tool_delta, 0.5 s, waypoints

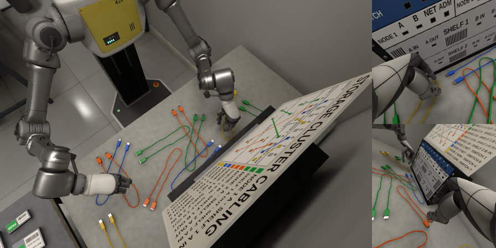R -238 749 73, 25 97 4, 97 -25 -4, 14, tips 15 29 134, 16 72 136, 7 47 80, -11 43 72. L 165 851 337, -19 96 -18, -62 2 78, 14, tips 15 -29 134, 16 -72 135, 7 -47 81, -11 -43 72. Base. Camera 941, -1 93 38, 100 1 0

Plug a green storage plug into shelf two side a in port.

R500500500t500500500i500500500m500500500r500500500 L543488542501504482501t500500500i500500500m499500499r500500500
